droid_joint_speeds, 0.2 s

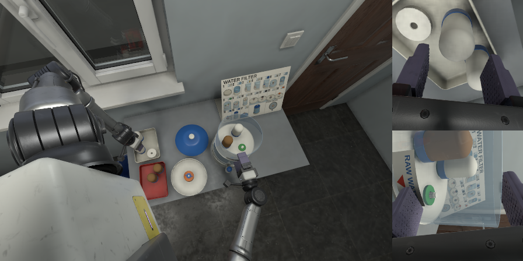R joints 12 3 -36 64 104 -42 -16, 444 85 1033, 27 95 -17, 5 17 98, 94. L joints -27 63 -56 92 11 -27 99, 24 453 898, 0 0 -100, -55 84 0, 62. Torso joints 697. Base. Head 60 69. Camera 188 49 1820, 18 31 -93, 87 -50 0

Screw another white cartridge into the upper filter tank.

[0.00, 0.00, 0.00, 0.00, 0.00, 0.00, 0.00, 0.00, 0.04, -0.06, -0.02, -0.08, 0.02, 0.02, -0.04, 0.34, -0.001, 0.000, 0.000, 0.00, 0.00, 0.00]
